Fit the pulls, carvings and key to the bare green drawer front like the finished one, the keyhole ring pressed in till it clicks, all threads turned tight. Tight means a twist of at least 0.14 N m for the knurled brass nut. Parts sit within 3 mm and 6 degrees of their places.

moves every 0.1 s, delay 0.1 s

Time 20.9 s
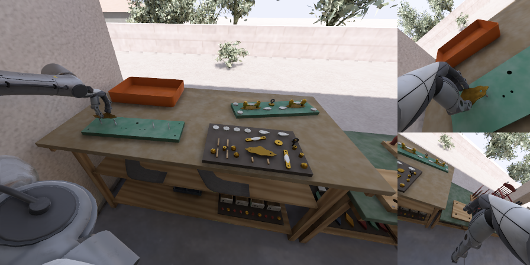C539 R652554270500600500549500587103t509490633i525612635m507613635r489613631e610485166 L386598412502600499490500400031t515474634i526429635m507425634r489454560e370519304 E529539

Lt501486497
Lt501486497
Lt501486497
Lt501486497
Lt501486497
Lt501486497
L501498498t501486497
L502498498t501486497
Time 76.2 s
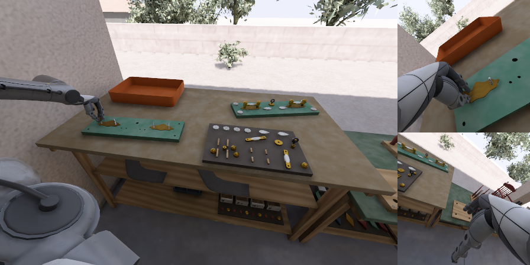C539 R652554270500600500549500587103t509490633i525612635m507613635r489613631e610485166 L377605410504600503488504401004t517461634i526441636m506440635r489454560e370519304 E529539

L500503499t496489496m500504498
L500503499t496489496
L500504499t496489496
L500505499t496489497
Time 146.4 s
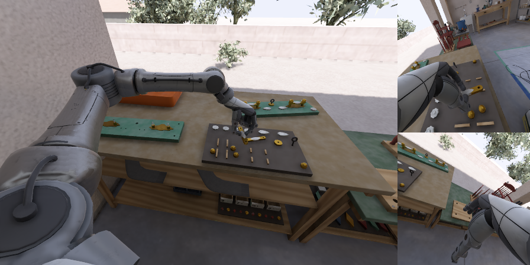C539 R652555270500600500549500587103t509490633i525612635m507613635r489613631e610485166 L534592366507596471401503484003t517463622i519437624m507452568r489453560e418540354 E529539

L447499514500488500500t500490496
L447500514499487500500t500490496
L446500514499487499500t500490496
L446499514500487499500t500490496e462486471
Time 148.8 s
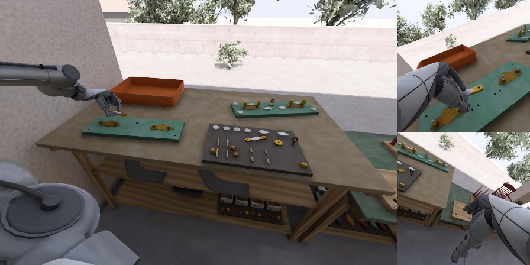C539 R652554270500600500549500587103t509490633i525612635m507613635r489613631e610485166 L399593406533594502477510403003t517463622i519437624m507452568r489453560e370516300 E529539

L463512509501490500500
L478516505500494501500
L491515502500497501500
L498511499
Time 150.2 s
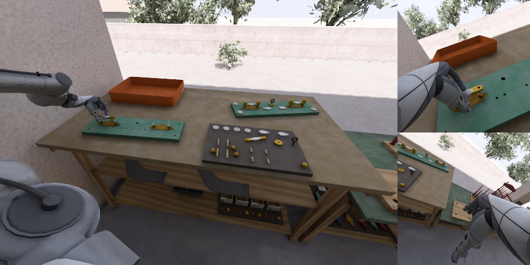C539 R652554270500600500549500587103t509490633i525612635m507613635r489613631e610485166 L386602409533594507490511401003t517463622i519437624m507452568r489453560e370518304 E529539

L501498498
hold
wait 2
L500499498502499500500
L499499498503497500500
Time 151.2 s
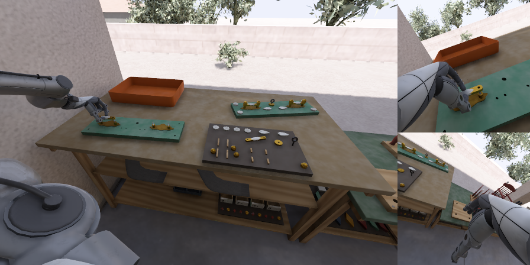C539 R652554270500600500549500587103t509490633i525612635m507613635r489613631e610485166 L386603409532594510493513401003t517463622i519437624m507452568r489453560e370518303 E529539

L500503499
L500503499
L500503498501500500500
L500503498
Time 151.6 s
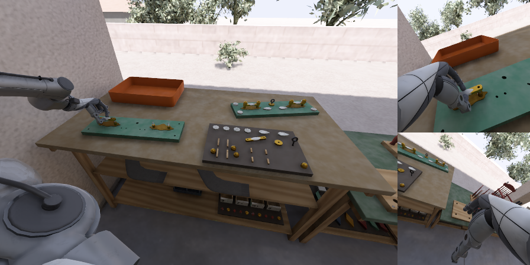C539 R652554270500600500549500587103t509490633i525612635m507613635r489613631e610485166 L386605409533594510493513401003t517463622i519436624m507452568r489453560e370518304 E529539

L500503499
L500503499
hold
hold
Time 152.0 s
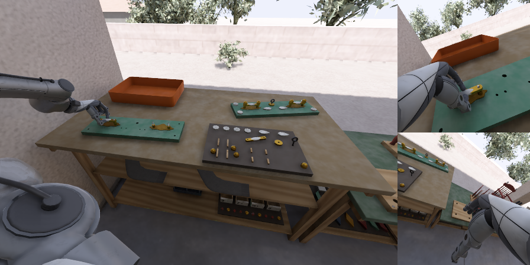C539 R652554270500600500549500587103t509490633i525612635m507613635r489613631e610485166 L386607409533594511493514401003t517463622i519436624m507452568r489453560e370519304 E529539

hold
L501499499t501495498i501506497
Lt500499500i500501500
Lt500501500i500499500
hold
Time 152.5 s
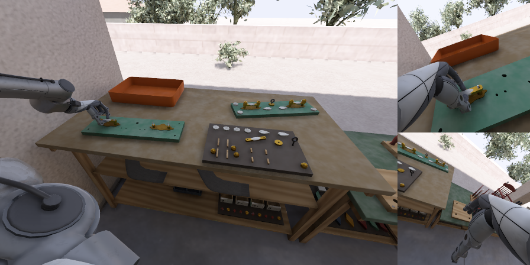C539 R652554270500600500549500587103t509490633i525612635m507613635r489613631e610485166 L386607409533594511493514401003t517463622i519436624m507452568r489453560e370519304 E529539

Lt500501500i500498500
Lt500502500
Lt499505500i499496500
Lt499505500i499494500m500501505r500502505
Li499496499m500502508
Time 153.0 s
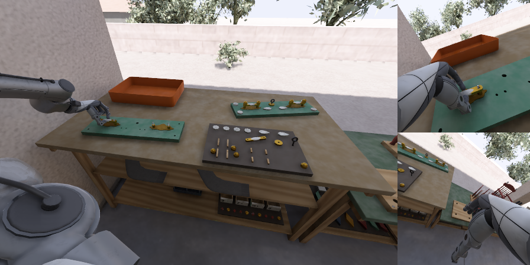C539 R652554270500600500549500587103t509490633i525612635m507613635r489613631e610485166 L386607409533594511493514401009t517467622i519432624m507452568r489453560e370519304 E529539

Lm500502508r500501506
Lm500500506r500501506
Lm500499504r500501505
L500496499
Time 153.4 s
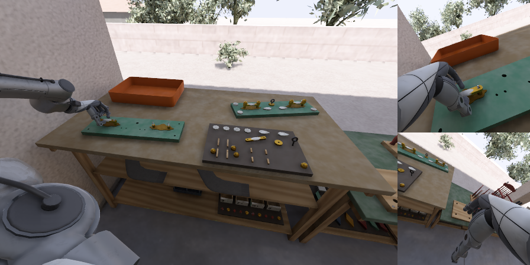C539 R652554270500600500549500587103t509490633i525612635m507613635r489613631e610485166 L386607409533594511493514401012t516469622i518429624m507453578r489456569e370519304 E529539

L500490499r500500502
L503481498m500500501
L510470496500499500500
L522468494499498500500
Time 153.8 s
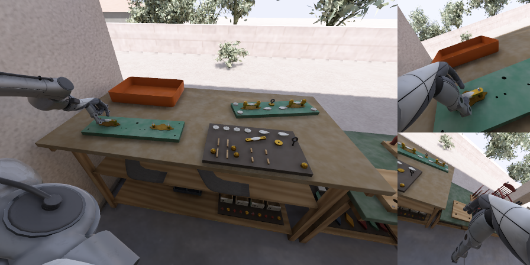C539 R652554270500600500549500587103t509490633i525612635m507613635r489613631e611485166 L387601409533594511493514401012t516469622i518429624m507453580r489456571e370516301 E529539

L538476493499498501500
L544486492499498501500
L539493493
L531497495500499499500e507490503
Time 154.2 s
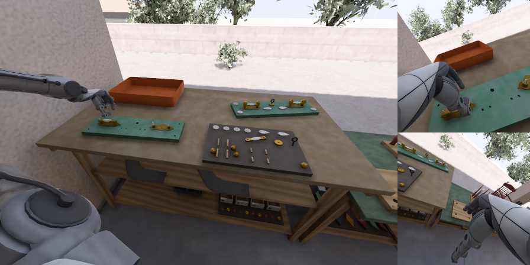C539 R652554270500600500549500587103t509490633i525612635m507613635r489613631e610485167 L402593407531595510496512401012t516469622i518429624m507453580r489456572e374507299 E529539

L528500494e500501501
L532500493500498499500
L542499492499498499500
L551498492499498499500
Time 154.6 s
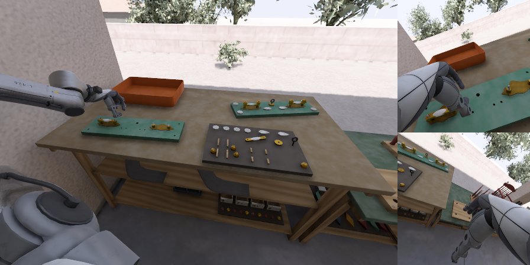C539 R652554270500600500549500587103t509490633i525612635m507613635r489613631e610485166 L416592404531595510498511401012t516469622i518429624m507453580r489456572e372510299 E529539

L554499491499498500500
L554499490500498500500
L554499490499498499500
L554499490499498499500
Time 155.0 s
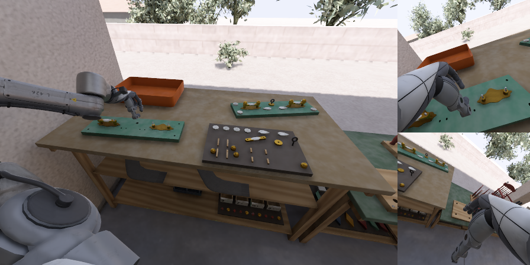C539 R652554270500600500549500587103t509490633i525612635m507613635r489613631e610485166 L438592400530595509501509400012t516469622i518429624m507453580r489456572e372517306 E529539

L554499490499498500500
L555499490499498500500
L554499490499498500500
L554499490499498500500e521529539
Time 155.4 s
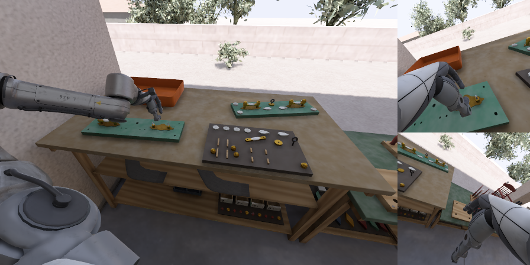C539 R652554270500600500549500587103t509490633i525612635m507613635r489613631e610485166 L462592397530595509504508400012t516469622i518429624m507453580r489456572e376528319 E529539

L554499490499498500500
L554499490499498500500
L554499490499498500500
L554499490499498500500
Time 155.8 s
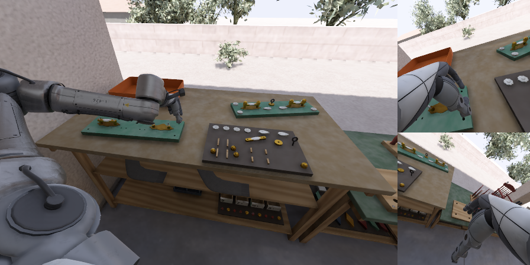C539 R652554270500600500549500587103t509490633i525612635m507613635r489613631e610485166 L485592393530595508508506400012t516469622i518429624m507453580r489456572e389541337 E529539

L554499490499498501500
L553499491499498500500e551518533
L553499490499498500500
L554499490499498500500
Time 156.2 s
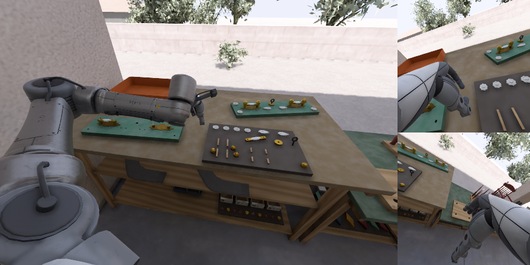C539 R652554270500600500549500587103t509490633i525612635m507613635r489613631e610485166 L508592389529595507511504401012t516469622i518429624m507453580r489456572e410549351 E529539

L554499490499498500500
L554500490499497500500e558504518
L553499490499497500500e559499514
L553499490499498500500e559501510
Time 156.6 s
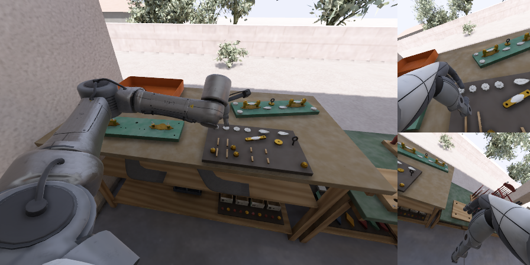C539 R652554270500600500549500587103t509490633i525612635m507613635r489613631e610484166 L532592385529596506515502401012t516469622i518429624m507453580r489456572e435552359 E529539

L553502490499498499500e558504506
L548506492499498499500
L536513494
L521517495500499500500
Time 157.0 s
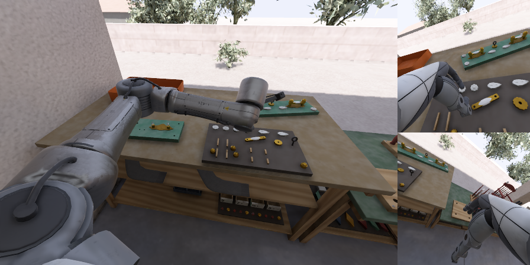C539 R652555270500600500549500587103t509490633i525612635m507613635r489613631e609485166 L553595381528596505518500402012t516469622i518429624m507453580r489456572e456554361 E529539

L508516498
L501512499500500499500
L498507500
hold
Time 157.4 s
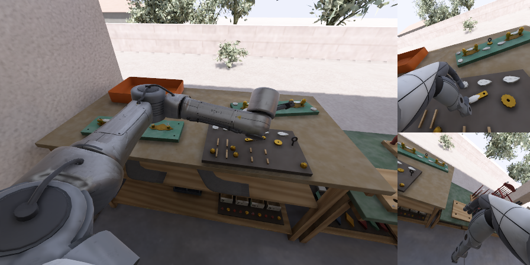C539 R652554270500600500549500587103t509490633i525612635m507613635r489613631e609485166 L558601380528596505518500402012t516469622i518429624m507453580r489456572e459558360 E529539

hold
hold
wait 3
L498500500
L497500500
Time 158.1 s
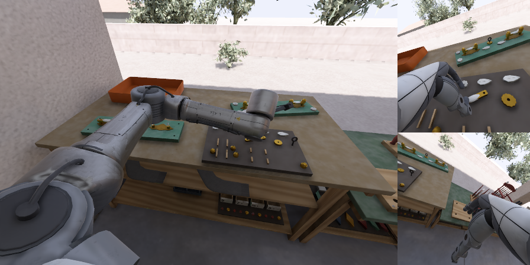C539 R652555270500600500549500587103t509490633i525612635m507613635r489613631e609485166 L557601381529596505518500402012t516469622i518429624m507453580r489456572e459558360 E529539

hold
L498499500
hold
hold
L504503501t500501500i500499500
